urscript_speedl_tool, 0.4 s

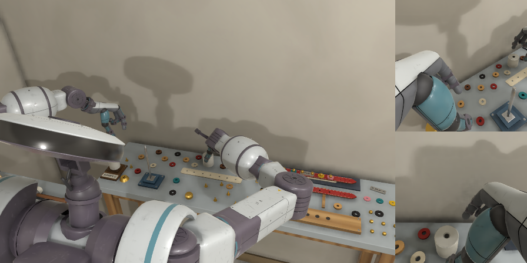R 4 1033 1315, -34 90 27, 61 -1 80, 55, tips 22 6 153, 22 109 154, 9 55 93. L -412 852 1288, 24 96 -15, -52 0 -85, 29, tips 21 -24 153, 22 -92 155, 9 -54 93. Camera 1934, -4 57 82, 100 7 0

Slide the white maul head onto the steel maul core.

speedl(in_tool([0.030, -0.006, 0.084, 0.00, -0.02, 0.00]), a=5) # right
rq_move(137) # right
set_thumb([0.000, 0.000, 0.000]) # right
set_index([0.000, 0.000, 0.000]) # right
set_middle([0.000, 0.000, 0.000]) # right
speedl(in_tool([0.000, 0.000, 0.000, 0.00, 0.00, 0.00]), a=5) # left
rq_move(194) # left
set_thumb([0.000, 0.000, 0.000]) # left
set_index([0.000, 0.000, 0.000]) # left
set_middle([0.000, 0.000, 0.000]) # left
